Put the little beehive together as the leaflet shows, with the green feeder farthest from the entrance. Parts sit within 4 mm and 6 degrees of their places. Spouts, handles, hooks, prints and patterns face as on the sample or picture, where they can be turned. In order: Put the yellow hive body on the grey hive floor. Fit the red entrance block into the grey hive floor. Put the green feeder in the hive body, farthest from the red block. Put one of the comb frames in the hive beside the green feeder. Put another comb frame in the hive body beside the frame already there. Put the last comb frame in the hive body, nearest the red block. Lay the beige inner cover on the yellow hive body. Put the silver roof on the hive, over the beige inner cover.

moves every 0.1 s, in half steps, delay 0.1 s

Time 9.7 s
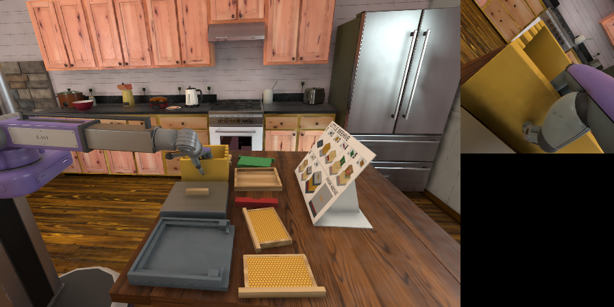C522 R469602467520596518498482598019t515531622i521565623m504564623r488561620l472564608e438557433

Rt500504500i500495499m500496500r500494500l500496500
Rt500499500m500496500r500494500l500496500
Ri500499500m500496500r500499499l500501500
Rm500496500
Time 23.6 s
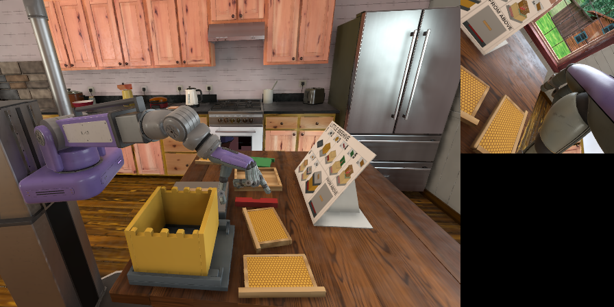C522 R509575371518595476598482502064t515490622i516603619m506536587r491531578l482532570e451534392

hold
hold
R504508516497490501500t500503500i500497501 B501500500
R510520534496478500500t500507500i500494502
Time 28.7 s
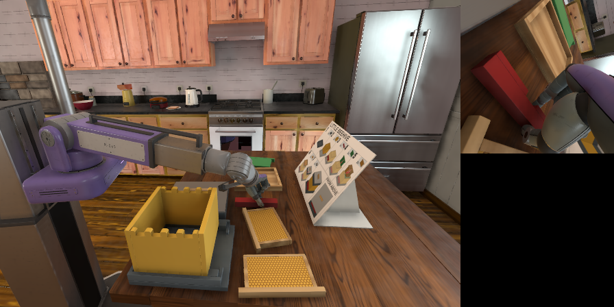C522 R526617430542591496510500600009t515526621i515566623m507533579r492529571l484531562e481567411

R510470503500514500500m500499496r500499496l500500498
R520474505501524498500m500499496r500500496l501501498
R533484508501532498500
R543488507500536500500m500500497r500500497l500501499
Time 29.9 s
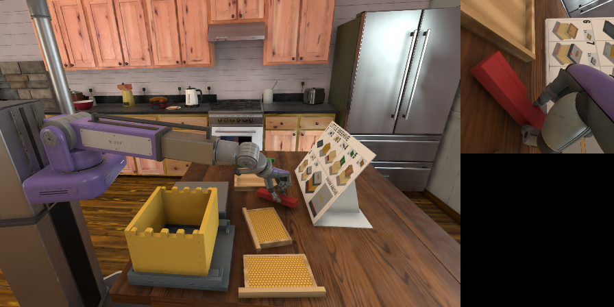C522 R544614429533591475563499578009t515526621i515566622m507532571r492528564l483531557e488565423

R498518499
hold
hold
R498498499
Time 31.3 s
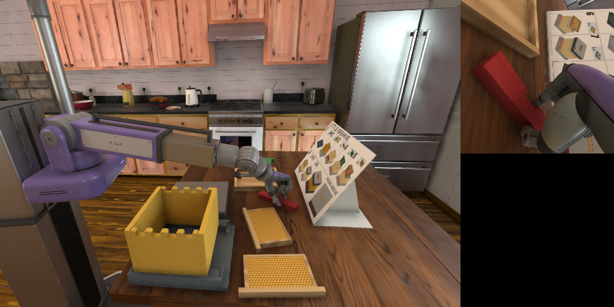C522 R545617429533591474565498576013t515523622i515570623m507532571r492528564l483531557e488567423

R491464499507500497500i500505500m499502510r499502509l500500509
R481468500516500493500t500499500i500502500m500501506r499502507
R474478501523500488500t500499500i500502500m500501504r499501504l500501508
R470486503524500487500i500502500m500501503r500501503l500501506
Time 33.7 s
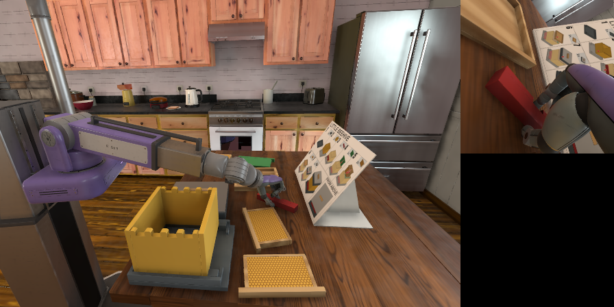C522 R539617430540592494563478574011t514526622i515567623m506536587r492532578l482532570e480572416

Rt501504500i500495499
Rt501504500
Rt501503499i500501500
Rt502510497i501494499m500499497r500499497l501500498
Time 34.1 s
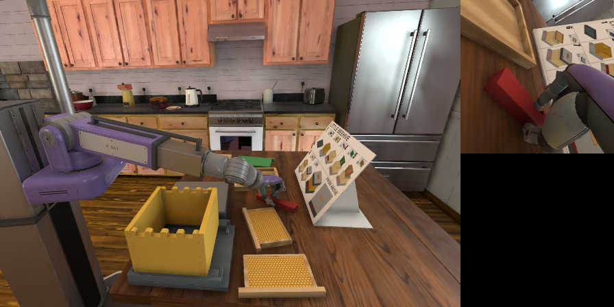C522 R539617430540592494563478574006t514528622i516563622m506536587r492532578l482532570e480572416

Rt502516494i502487497m500498496r500499496l501499496
Rt502510497i502489498m500498496r500499496l502499496
Rt501504499i501495499m500498496r500499496l502499496
Rm501498496r500499496l502500496
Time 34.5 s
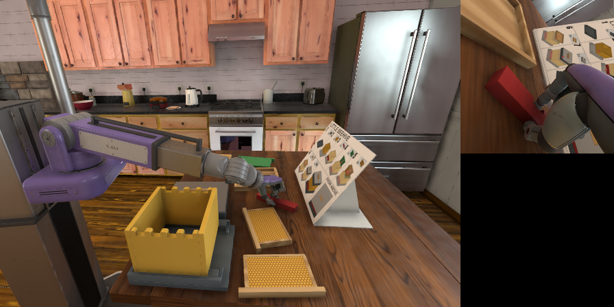C522 R539617430540592494563478574003t515531621i516563622m506534583r492531575l483531567e480572416

Rm501499496r500499496l501499496
Rt501506499i501493499m501499496r500499496l501499496
Ri500493499m500499496r500499496l500500497
Rm500499496r500499496
R498490499499500502500t501507498i501492498m500499496r500499496l500501498
R497474498499502506500
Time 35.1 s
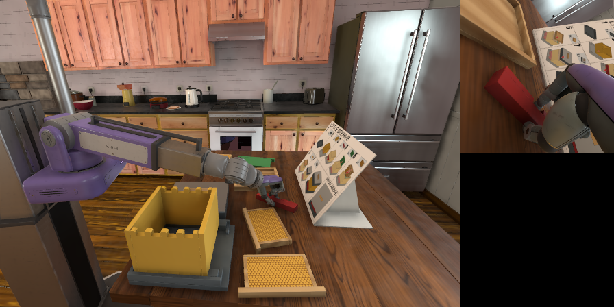C522 R539617430540592494563478574003t515530622i516563622m507532577r492529569l483530560e480572416

R496462495496502514500t501509498i501494499m500500497r500500497
R493458489493504524500
R487462478488506532500
R481462470485508536500t500508497i501491498m500501498r499500497l501500500
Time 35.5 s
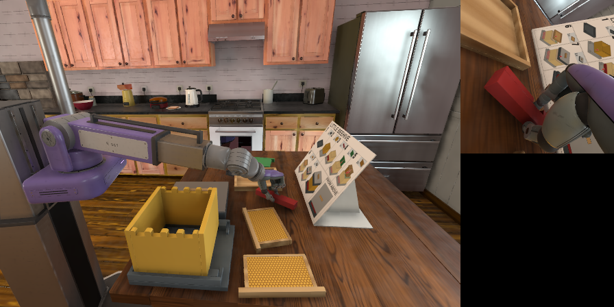C522 R538612429531595491566486574002t515531622i516563622m507532573r492529567l483531559e482565417

R476462462485508536500t500509497i501492498
R472466457485510536500t500511497i501490498m500500498l500500499
R470472454484510537500t501513496i502489498
R467476450484510537500t502514495i502487497r500501497
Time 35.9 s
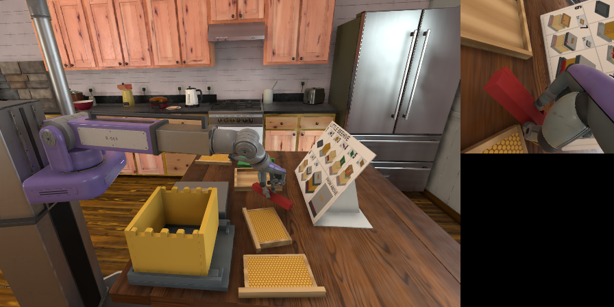C522 R533605422506598480571510570003t514530622i516563622m507533571r492528565l483531558e488552415

R467480447484510537500t502516494i502485496
R465484446485512536500t502518493i502484495
R465488446485514536500
R463492445484514535500r500500499
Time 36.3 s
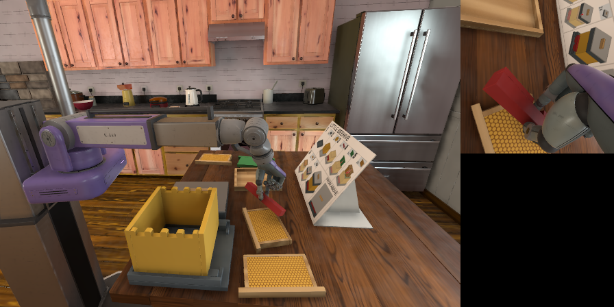C522 R525601411480593471570535562002t514530622i516562622m507532570r492529564l483531557e494545412

R463498445484514535500
R463502445482516534500
R462504447481520531500
R462506447481522528500
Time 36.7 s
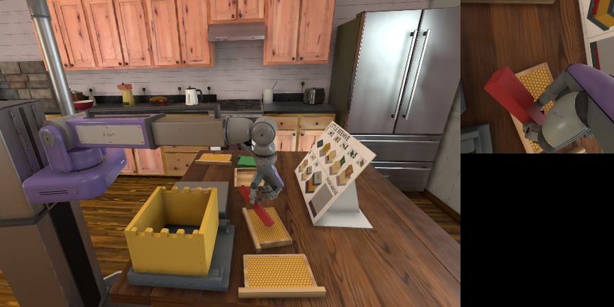C522 R517600400456582464565557550001t514531622i516562622m507532570r492529564l483531557e499544408

R460508446481522528500
R459510445480520530500
R459510445480520530500
R458510446481520528500
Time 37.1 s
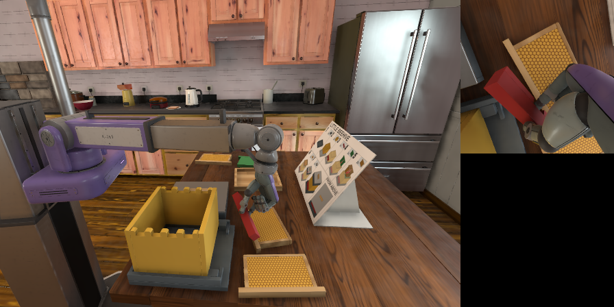C522 R509601389435566462559575531001t514531622i516562622m507532570r492529564l483531557e502547403

R458510449481520528500
R457510451481520528500
R460514457481520528500
R462518463480520525500
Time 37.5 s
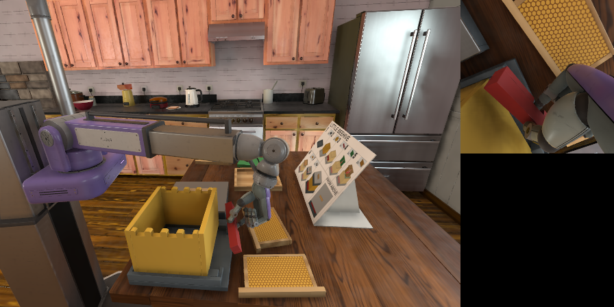C522 R500602378419547466546588512001t514531622i516562622m507532570r492529564l483531557e505553397

R467518473480518521500
R474518482483516516500
R483512490489510510500
Rt501511496i502489497m500500499l501500500
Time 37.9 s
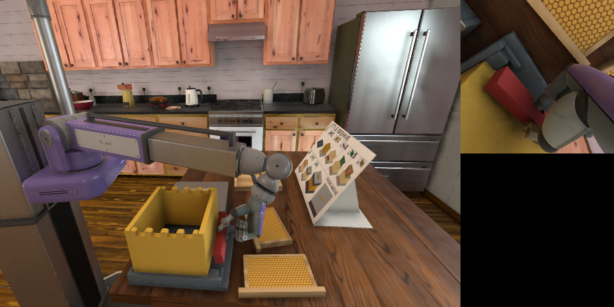C522 R493605373409530472533594495001t514531622i516562622m507532570r492529564l483531557e507561393

Rt501507498i501494499
Rm500501500l501500501
Ri501493499m500500501
R497500501500500500500t501507498
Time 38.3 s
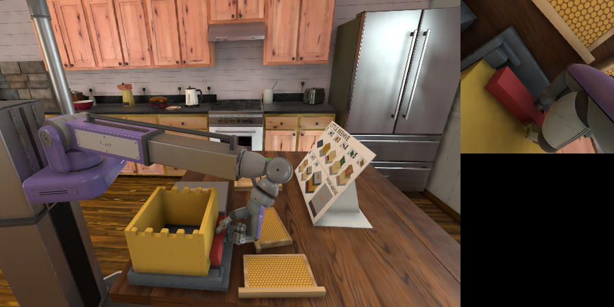C522 R492606372408528473531595493002t515531622i516564622m507533570r492529564l483531556e507563393

R496504500501500503500
R496508500499500506500
R496510500499500509500
R495510501
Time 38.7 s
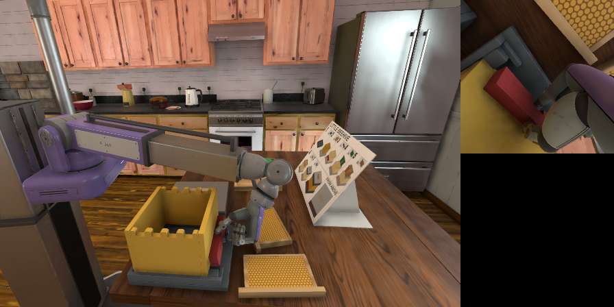C522 R492607372407526473529595492003t515530622i516563622m507533571r492529564l483531557e507565393

R495510501500500504500
R496510500
R497512501
R497512501
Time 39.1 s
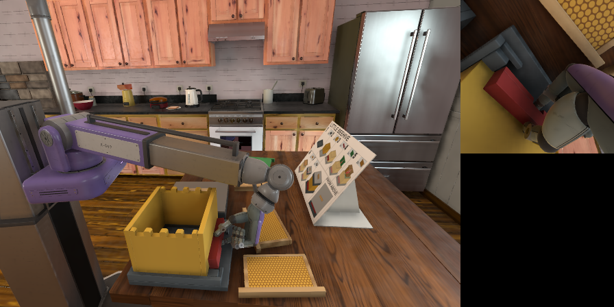C522 R491609372406522473525596492003t515530622i516563622m507533571r492529564l483531557e508568393

R497510501
R500508500
R500508500
hold
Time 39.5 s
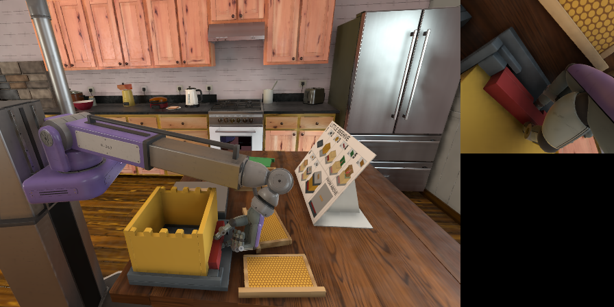C522 R491612372406522473525596492003t515530622i516563622m507533571r492529564l483531557e508570393

hold
hold
Rt500504499i500496499r499500500
Rt500501500i500499500r499500500l500500501
Rt500499500i500501500r500500499l500500499
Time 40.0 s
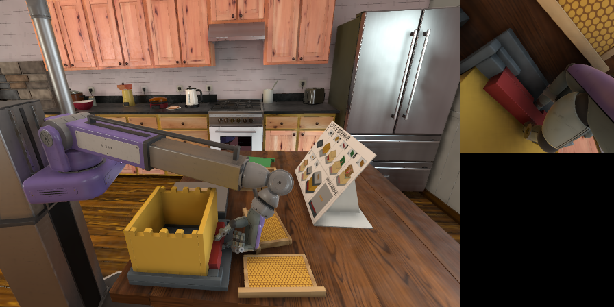C522 R491612372406522473525596492003t515530622i516563622m507533571r492529564l483531557e509571393

Rr500500499l500500499
Rt500499499i500501500l501500500
Rt500499500i500501500
Rt500496500i499505501
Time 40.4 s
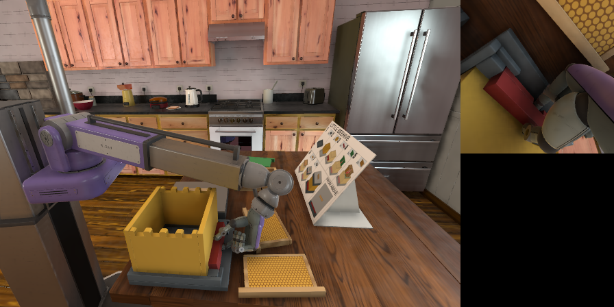C522 R491612372406522473525596492005t514528622i516564623m507533571r492529564l482531556e509571393

Ri499507500m500501503r500500505l500500502
Ri499508500m499502511r499501509l500500508
Rt501499500i499509500m499502508l500499509
Ri499509500r499502509l500501510
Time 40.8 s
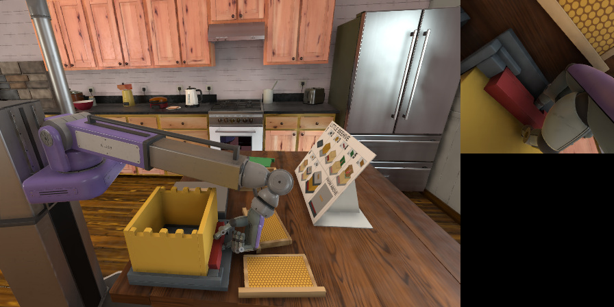C522 R491612372406522473525596492009t514525622i516565623m507533574r492529568l483531559e509571393

Ri499510500m500501506r500501503l500502507
Ri498511501m500501506r500501503l500502504
Rr500501502l500501502
R501504498i498511500m500501503l500501502
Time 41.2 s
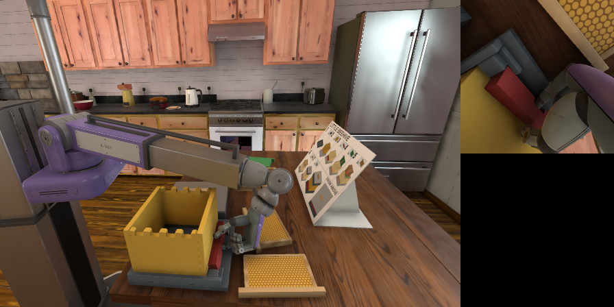C522 R491612372406523473526596492011t515525622i516567622m506535583r491531576l482532568e508570393

R501502498m500501502
R504498498i498513500l500500502
R505498499
R505498499i499513500l500500501
